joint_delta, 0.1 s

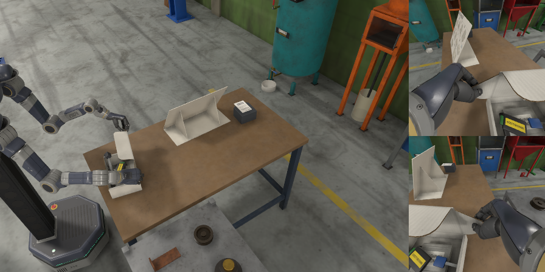R joints 40 39 -6 68 46 -79 -7, 589 -375 993, 13 56 -82, 98 -21 1, 0, tips 16 44 122, 20 56 124, 4 57 124, -13 54 121, -28 56 110. L joints -24 28 3 85 2 -64 46, 587 -38 993, 13 -56 -82, -97 -23 0, 0, tips 15 -40 124, 17 -52 125, 4 -52 125, -13 -50 122, -27 -49 109. Torso joints 673. Base. Camera 640 -1421 2186, 21 69 -69, 94 -33 -4

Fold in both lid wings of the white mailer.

R501435486593443538602500t502518491i500487495m501494498r501497499l500499500 L447480497515378493652500t503473487i503516493m500506497r501505498l500500500 B500500500
